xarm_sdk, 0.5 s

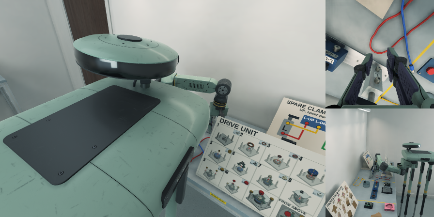R 571 -157 108, 0 0 -100, -43 90 0, 30. Base. Camera -179 -252 681, 72 42 -55, 51 -86 2
arm.set_servo_cartesian([570.6, -156.5, 108.1, -179.7, 0.0, -154.4])
arm.set_gripper_position(210)
base.move(0.0, 0.0, 0.0)

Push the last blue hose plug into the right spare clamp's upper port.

arm.set_servo_cartesian([587.9, -28.5, 89.7, -180.0, 0.0, -133.3])
